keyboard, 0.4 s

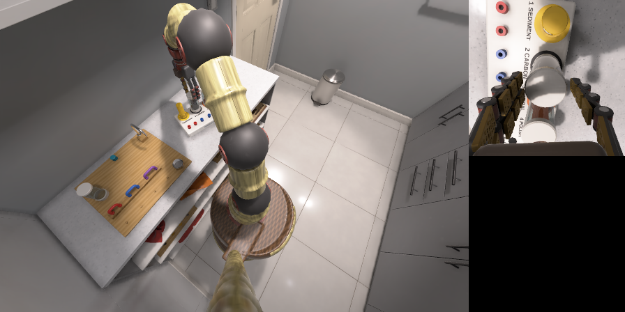R -231 637 697, 0 100 0, -74 0 67, 67. Base. Camera 795, 0 89 45, 100 0 0

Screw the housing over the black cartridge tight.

> d1 q16 x15
